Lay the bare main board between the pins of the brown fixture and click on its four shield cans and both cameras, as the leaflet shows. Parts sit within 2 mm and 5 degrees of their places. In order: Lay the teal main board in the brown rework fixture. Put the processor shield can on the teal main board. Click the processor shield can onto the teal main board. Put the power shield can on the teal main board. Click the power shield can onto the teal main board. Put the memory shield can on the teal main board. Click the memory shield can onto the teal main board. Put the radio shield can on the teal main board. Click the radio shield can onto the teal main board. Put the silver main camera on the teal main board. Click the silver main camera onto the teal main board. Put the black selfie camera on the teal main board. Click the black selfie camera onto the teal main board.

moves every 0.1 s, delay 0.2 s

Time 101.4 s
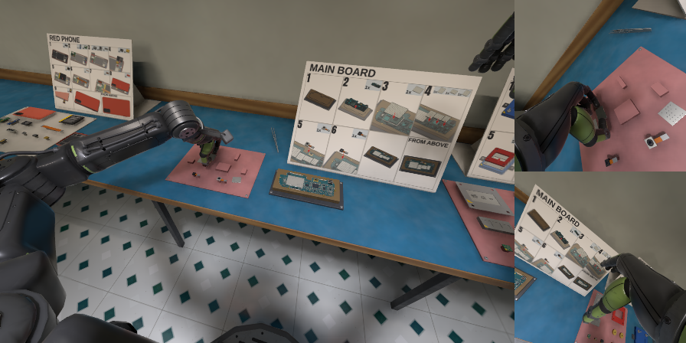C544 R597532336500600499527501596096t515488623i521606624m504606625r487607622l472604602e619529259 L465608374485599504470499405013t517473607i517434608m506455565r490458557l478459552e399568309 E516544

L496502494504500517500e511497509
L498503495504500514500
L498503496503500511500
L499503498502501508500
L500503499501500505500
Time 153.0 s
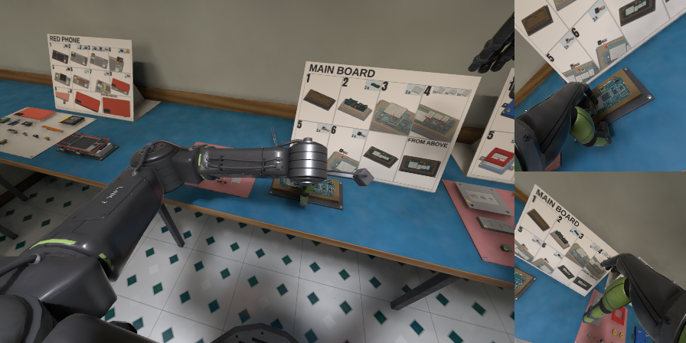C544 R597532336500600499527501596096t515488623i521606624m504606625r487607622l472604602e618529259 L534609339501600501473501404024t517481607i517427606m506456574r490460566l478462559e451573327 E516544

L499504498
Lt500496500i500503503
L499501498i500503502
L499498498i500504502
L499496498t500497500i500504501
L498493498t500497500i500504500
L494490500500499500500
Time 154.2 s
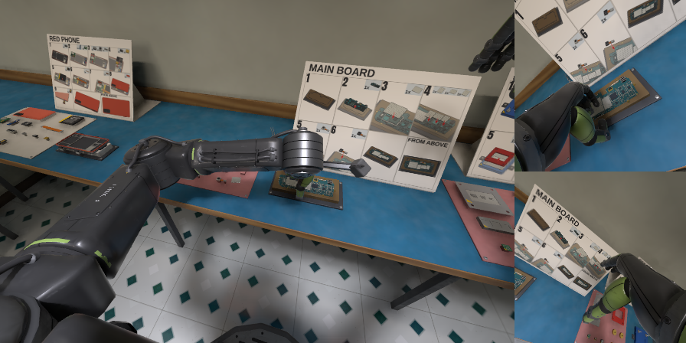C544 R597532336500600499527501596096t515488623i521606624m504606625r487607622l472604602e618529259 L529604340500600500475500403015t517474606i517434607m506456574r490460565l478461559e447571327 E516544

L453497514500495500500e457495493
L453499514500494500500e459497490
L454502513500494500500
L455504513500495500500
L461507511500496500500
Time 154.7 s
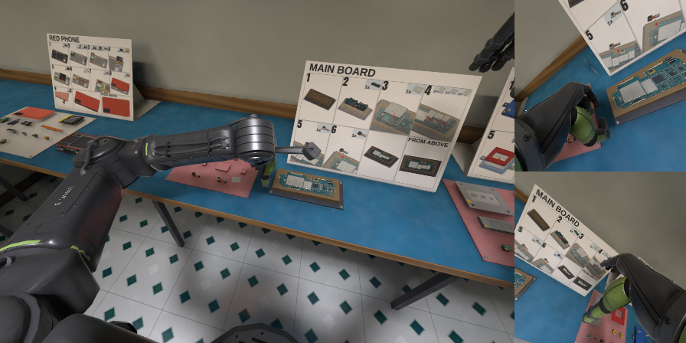C544 R597532336500600499527501596096t515488623i521606624m504606625r487607622l472604602e618529259 L506602348500600500485500401013t517473606i518433607m506456574r490460566l479461560e426569324 E516544

L469508509500496500500
L478510506500497500500
L487510503500498500500
L494506501
L498502500
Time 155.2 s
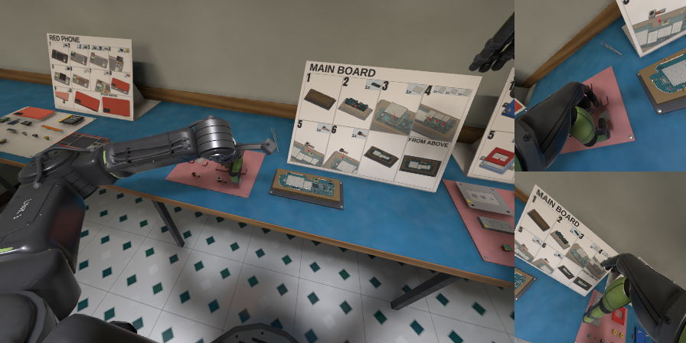C544 R597532336500600499527501596096t515488623i521606624m504606625r487607622l472604602e619529259 L487606354501600500492500400014t517473606i518433608m506456574r490460566l479461560e409570316 E516544

hold
hold
hold
L500503499
L500507499
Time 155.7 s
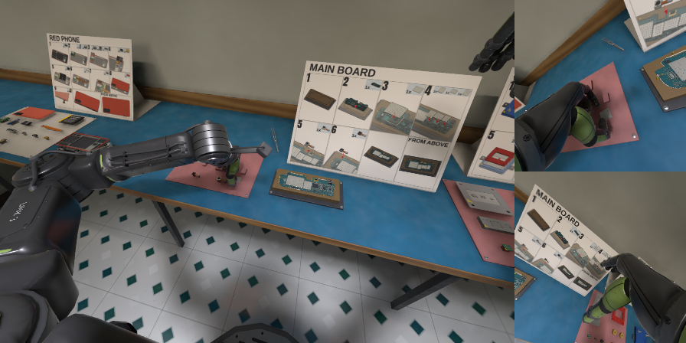C544 R597532336500600499527501596096t515488623i521606624m504606625r487607622l472604602e618529259 L485608354500600500493500400014t517473606i518433608m506456574r490460566l479461560e408571315 E516544

L500508499500501501500
L500508500
L500506500
L500503499
L500501499
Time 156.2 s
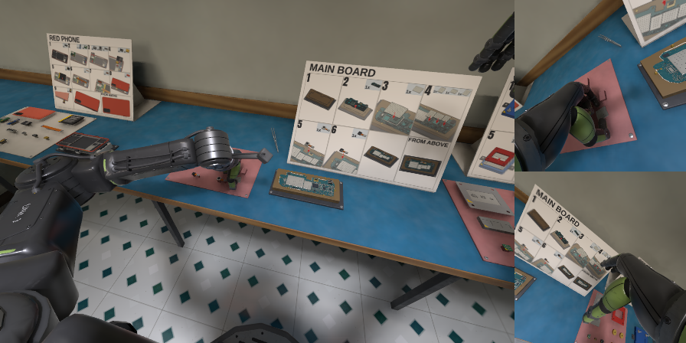C544 R597532336500600499527501596096t515488623i521606624m504606625r487607622l472604602e619529259 L486612354499600500492500400014t517473606i518433608m506456574r490460566l479461560e408573315 E516544

L500502499
Li499499501
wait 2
Lt500495500i500504501
hold
Li500504500
Lt500499501i500502501
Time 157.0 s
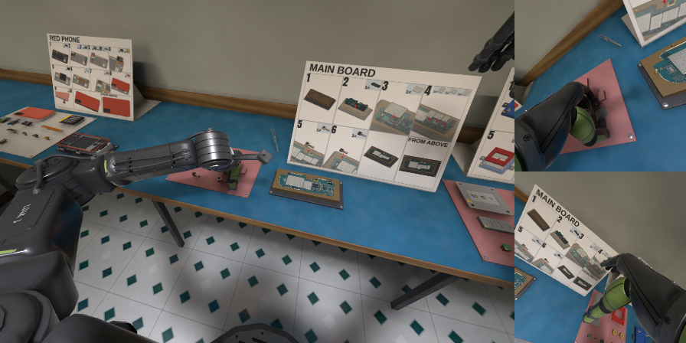C544 R597532336500600499527501596096t515488623i521606624m504606625r487607622l472604602e618529259 L486612354500600500492500400010t517471606i518435607m506456574r490460566l479461560e408573315 E516544

L499500498t500501500i500502500l500500499
L499497498t501499499i501503499m500500497r500500497l500500497
L500494498
L500490499t501496499i501504499m500500497r500500497l501500497
L500489499m500500497r500500497e501493502
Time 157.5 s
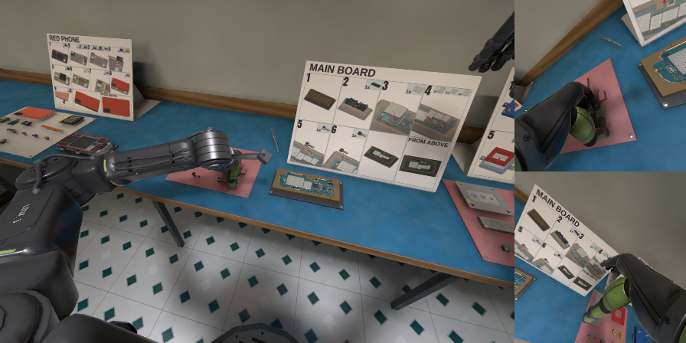C544 R597532336500600499527501596096t515488623i521606624m504606625r487607622l472604602e618529259 L486612354500600500492500400009t517470606i518437607m506456572r490460564l479461558e408573315 E516544

L499490500t500496498m500500497l500499498e499494501
L499492500m500500497r500500497l500500498e500496501
L500495499m500500497l500499498e500497501
L500497499
Lm500499498r500499498l500499499
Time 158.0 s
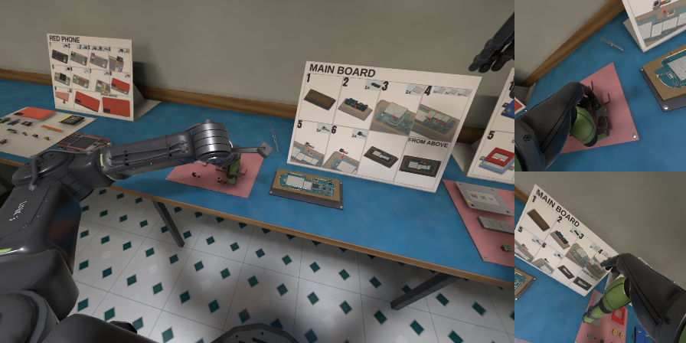C544 R597532336500600499527501596096t515488623i521606624m504606625r487607622l472604602e619529259 L485608354500600500492500400008t518470607i518437608m506456567r490460560l479460554e408570315 E516544

hold
hold
L506495498i500505497m500500499r500499499l500500499
L513491497500501500500
L522490496500503500500
L531491494501504500500
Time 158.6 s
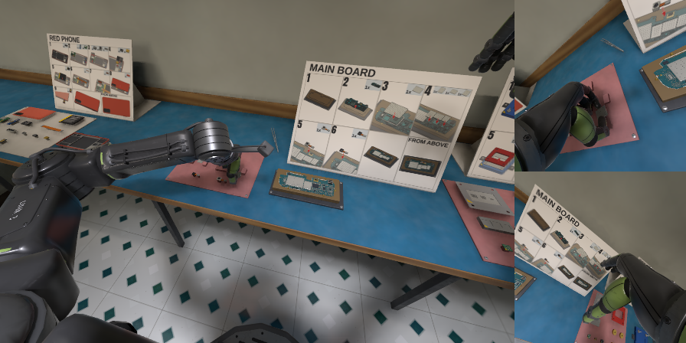C544 R597532336500600499527501596096t515488623i521606624m504606625r487607622l472604602e619529259 L487607354500600500492500400009t518470607i518437608m506455565r490459558l478459552e409570316 E516544

L541493492501504501500
L549495491500504501500
L552496490500505501500e549498515
L552498490501505501500e549497511
L551499490501505500500e549499507
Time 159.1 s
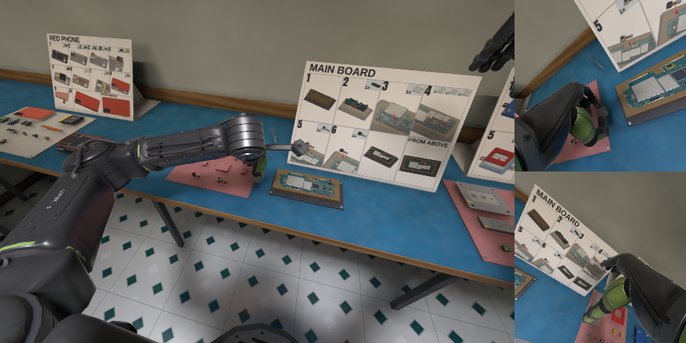C544 R597532336500600499527501596096t515488623i521606624m504606625r487607622l472604602e619529259 L506603351499600500486500401009t518470607i518437608m507456564r490458557l478459552e427570324 E516544

L549501490500505500500e546498504
L544503491500504500500
L535503493501503500500
L525504495501503500500
L516505497500502500500
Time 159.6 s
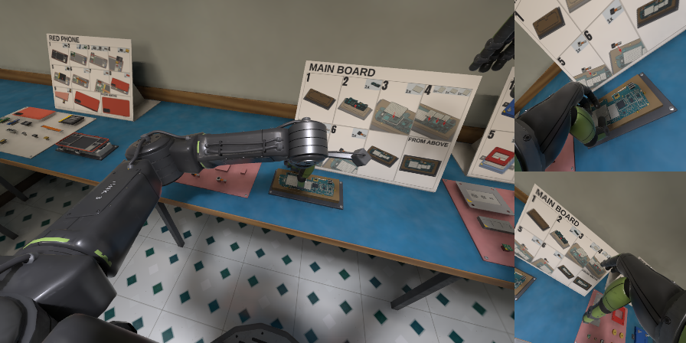C544 R597532336500600499527501596096t515488623i521606624m504606625r487607622l472604602e618529259 L533603346497600501477500403009t518470607i518437608m507456564r490458557l478459552e453569327 E516544

L508504498
L501502499
hold
hold
hold
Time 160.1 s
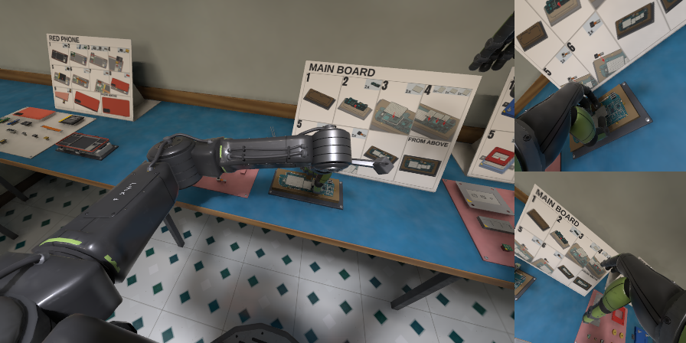C544 R597532336500600499527501596096t515488623i521606624m504606625r487607622l472604602e618529259 L541606344496600501474500403009t518470607i518437608m507456564r490458557l478459552e460570327 E516544

hold
hold
Lt499497499r499499500
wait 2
L499501499500502500500
L498503499500503500500
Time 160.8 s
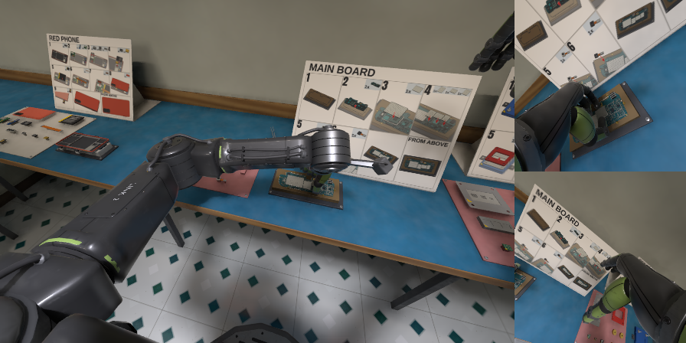C544 R597532336500600499527501596096t515488623i521606624m504606625r487607622l472604602e618529259 L541606344496600501474500403009t517470607i518437608m507456564r490458557l478459552e460570327 E516544

L498503499
L499502500
L499502499
L499501499
hold
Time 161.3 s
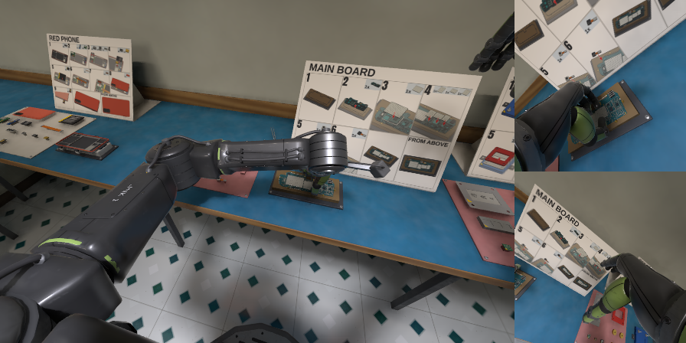C544 R597532336500600499527501596096t515488623i521606624m504606625r487607622l472604602e618529259 L541608344496600501471500404009t517470607i518437607m507456564r490458557l478459552e459571327 E516544

hold
Li501504499
Lt500499500i500501500
Lt500501500i500499500
Lt500504500i500497500
